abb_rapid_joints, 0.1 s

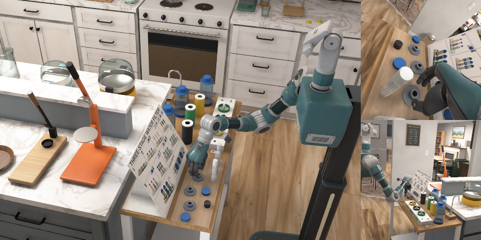R joints 27 13 -37 100 41 -78 -20, 496 64 912, 0 0 -100, 46 89 0, 36, tips 15 21 124, 23 71 125, 6 73 125, -10 40 66, -21 39 59. Torso joints 789. Base. Camera 415 1377 2185, 10 -79 -60, -99 -14 2
MoveAbsJ [27.1,12.7,-36.7,99.5,40.5,-77.9,-20.0], vmax, fine, tool0;
g_MoveTo 35.8;
Set_thumb [15.2,21.3,124.0];
Set_index [23.3,71.0,125.1];
Set_middle [6.0,73.1,124.9];
Set_ring [-10.1,40.1,65.8];
Set_little [-21.5,39.0,59.1];
Set_torso [789.4];
Set_base [0.0,0.0,0.0];

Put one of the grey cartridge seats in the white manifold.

MoveAbsJ [26.8,12.7,-36.7,99.5,40.5,-77.5,-20.2], vmax, fine, tool0;
g_MoveTo 31.3;
Set_thumb [15.2,22.8,123.9];
Set_index [23.3,70.9,125.1];
Set_middle [6.0,72.0,124.9];
Set_ring [-10.5,40.3,66.1];
Set_little [-21.1,38.9,59.4];
